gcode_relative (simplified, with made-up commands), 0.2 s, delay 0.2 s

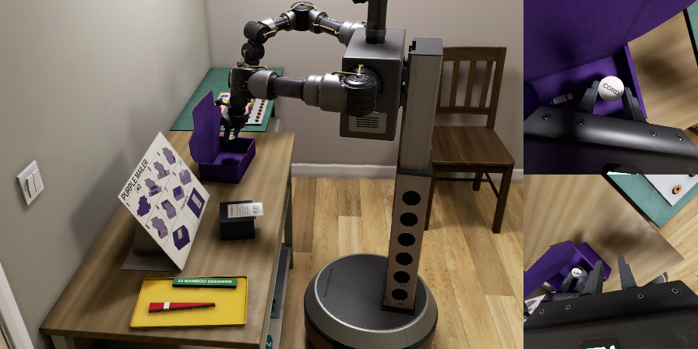R 589 -248 196, 17 14 -98, -47 -86 -20, 26. L 606 -79 100, 30 -17 -94, -48 -87 0, 41. Base. Camera -65 1679 1015, 26 -82 -50, -96 -27 -5

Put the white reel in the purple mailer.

T2 G91 G1 X0.2 Y0.8 Z-28.0 A0.0 B0.0 C0.0 S38.6
